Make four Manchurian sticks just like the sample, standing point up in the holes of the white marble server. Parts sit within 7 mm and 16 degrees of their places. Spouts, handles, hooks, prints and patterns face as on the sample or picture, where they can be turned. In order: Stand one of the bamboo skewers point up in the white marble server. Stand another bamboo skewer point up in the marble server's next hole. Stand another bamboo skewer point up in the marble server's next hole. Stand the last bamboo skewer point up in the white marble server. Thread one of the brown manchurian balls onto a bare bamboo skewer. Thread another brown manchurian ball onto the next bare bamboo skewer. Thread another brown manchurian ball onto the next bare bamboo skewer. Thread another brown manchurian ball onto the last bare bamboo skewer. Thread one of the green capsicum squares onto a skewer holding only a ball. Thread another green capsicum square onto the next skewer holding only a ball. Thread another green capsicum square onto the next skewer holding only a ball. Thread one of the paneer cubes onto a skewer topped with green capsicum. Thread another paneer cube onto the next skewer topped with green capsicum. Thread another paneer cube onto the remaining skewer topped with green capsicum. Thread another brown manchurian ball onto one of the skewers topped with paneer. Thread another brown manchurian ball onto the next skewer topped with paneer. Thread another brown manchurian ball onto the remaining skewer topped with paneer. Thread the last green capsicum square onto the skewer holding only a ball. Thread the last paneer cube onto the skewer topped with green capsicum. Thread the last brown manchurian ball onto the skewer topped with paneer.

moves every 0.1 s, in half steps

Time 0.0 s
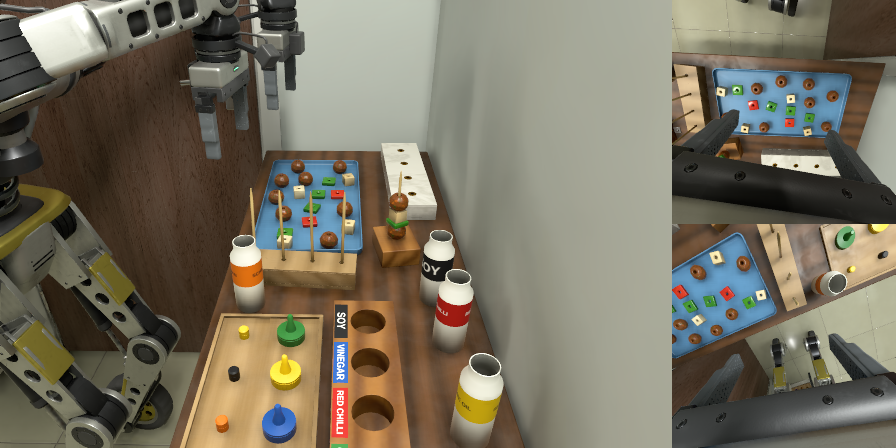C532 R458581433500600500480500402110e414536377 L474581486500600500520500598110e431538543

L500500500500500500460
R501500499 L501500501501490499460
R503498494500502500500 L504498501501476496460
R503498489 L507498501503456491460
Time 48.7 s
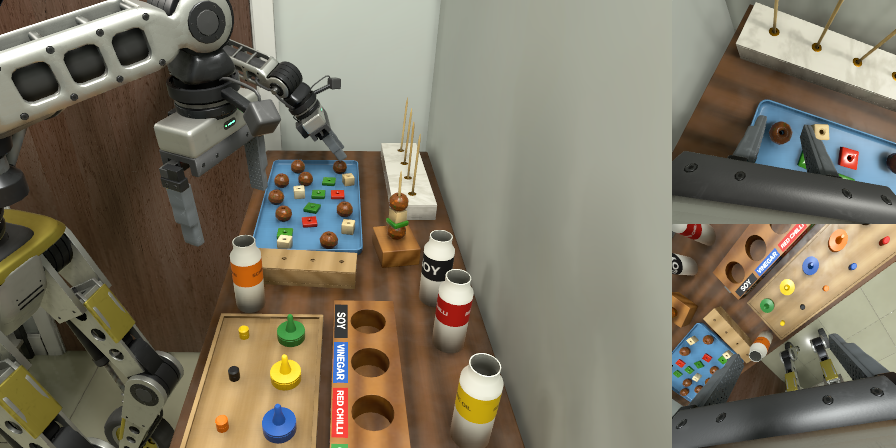C532 R470577371504600509453509412110e410537327 L504626522557582506510500401045e408564546

L501526499
L500538500
L500538500
L500530500
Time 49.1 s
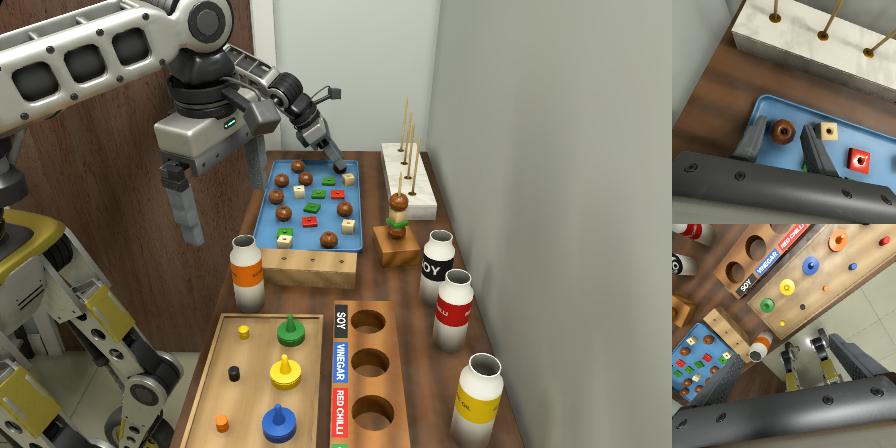C532 R470577371504600509453509412110e410537327 L504632522557582506510500401045e410565546

L500522500
L500512500
hold
L500502500
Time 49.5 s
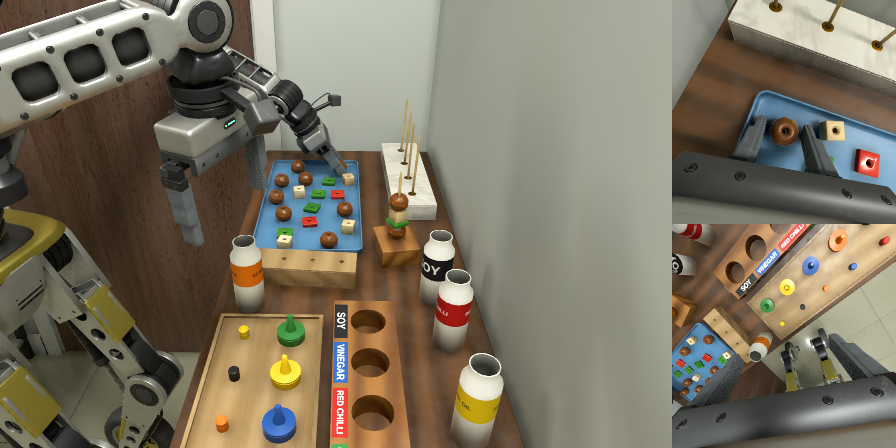C532 R470577371504600509453509412110e410537327 L504635522557582506510500401045e410565545

hold
L500500500
L500500500500500500484
hold
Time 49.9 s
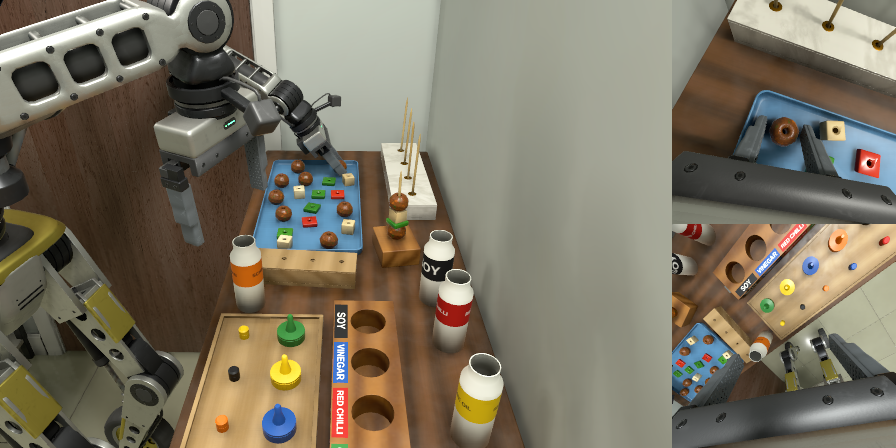C532 R470577371504600509453509412110e410537327 L504636522557582506510500401033e411565545

hold
hold
L500486500
L500462500500500500496
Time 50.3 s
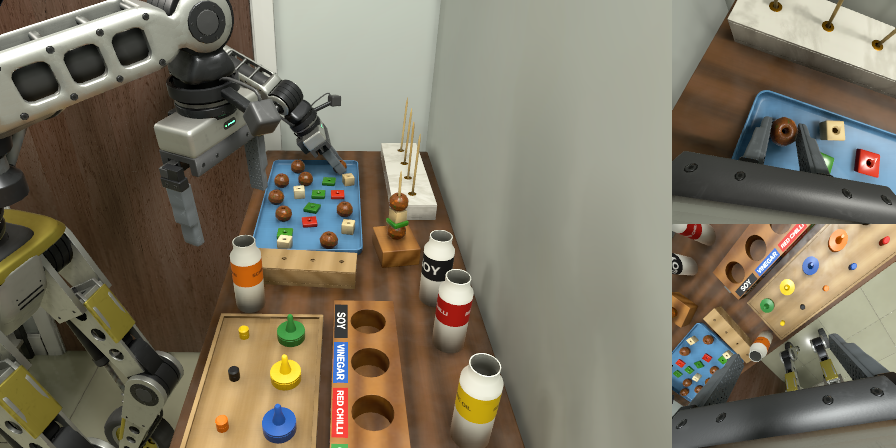C532 R470577371503600509453509412110e410537327 L504635522557582506510500401031e410565545

L506438494
L514424480
L526420464
L537424450
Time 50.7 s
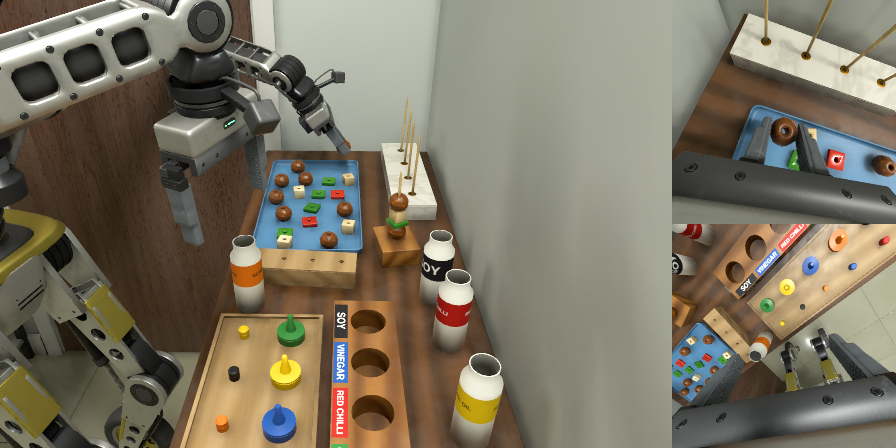C532 R470577371504600509453509412110e410537327 L507619518557582506510500401031e411564545

Re499500501 L546430441e556488471
L549436436
L549436436
L547442434
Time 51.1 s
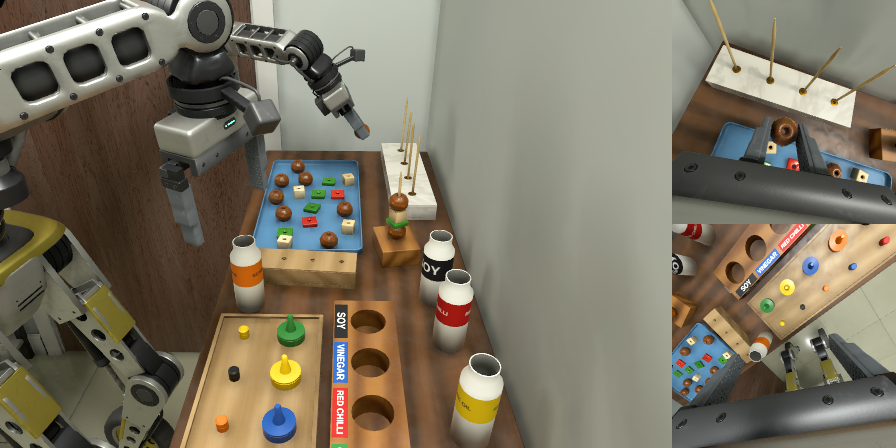C532 R470576371504600509453509412110e410537327 L517605504557582506510500401031e424561538

L550442434500500500500
L550442434
L546446438
L537456447
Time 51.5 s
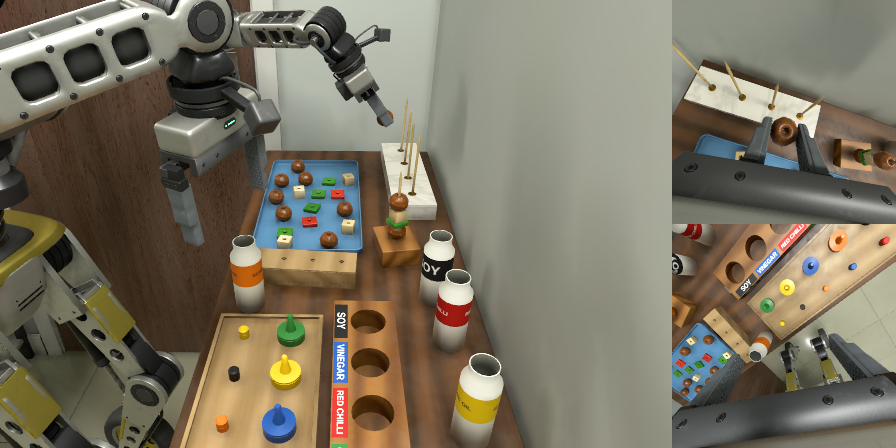C532 R470577371504600509453509412110e410537327 L528592490557582506510500401031e437557526

L525468466
L511486486
hold
hold
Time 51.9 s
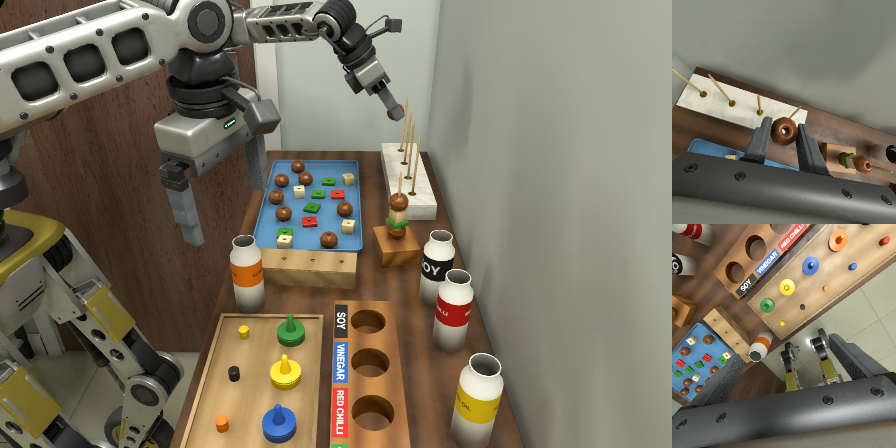C532 R470577371504600509453509412110e410537327 L531588485557582506510500401031e440555521

L500500500
L506500497
L531500488
L555504478
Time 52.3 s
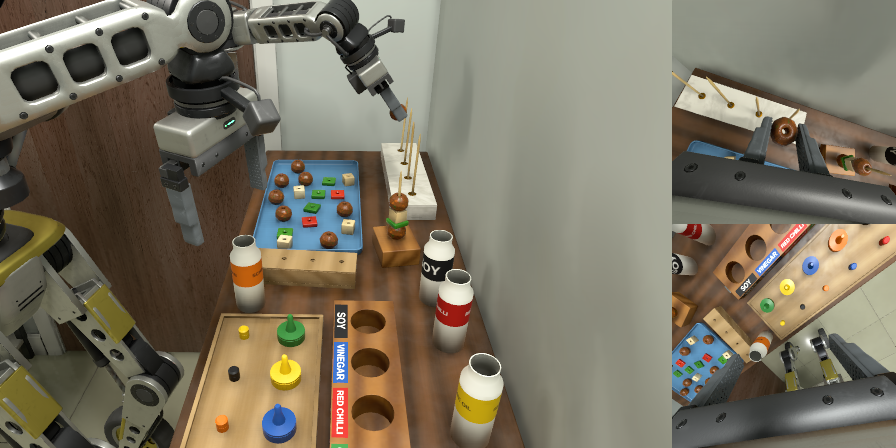C532 R469576371504600509453509412110e410537327 L534588485557582506510500401031e442555519

L558516475
L545528482
L524530493
L507528498
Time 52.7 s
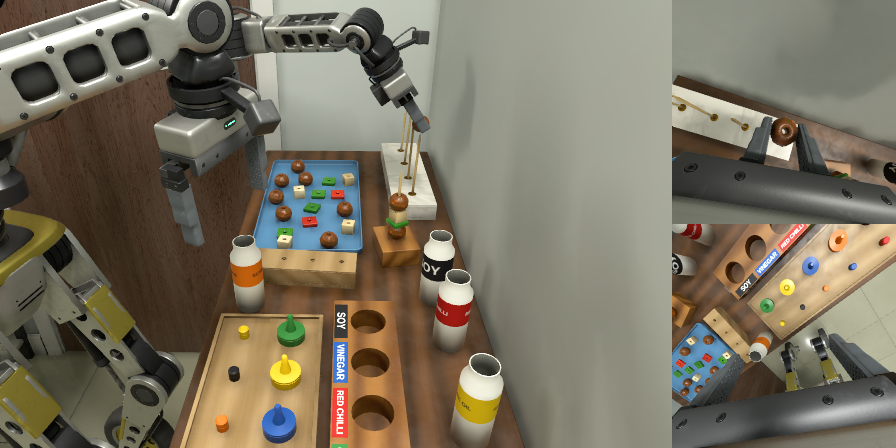C532 R470577371504600509453509412110e410537327 L544593481557582506510500401031e448557509

L500526500
L497528500
L496534499
L496544501
